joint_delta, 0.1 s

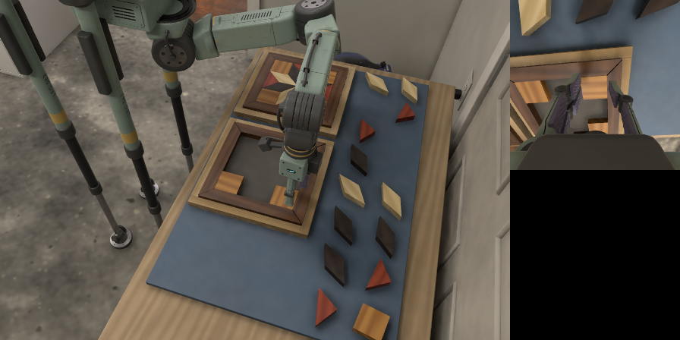R joints -19 102 80 104 -104 -97 -81, 624 -271 83, 0 0 -100, -9 -100 0, 47. Torso joints 609. Base. Camera 716 -825 878, -19 58 -79, 95 31 0

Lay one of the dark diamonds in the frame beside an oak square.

R533483506397532480691500 B500500500
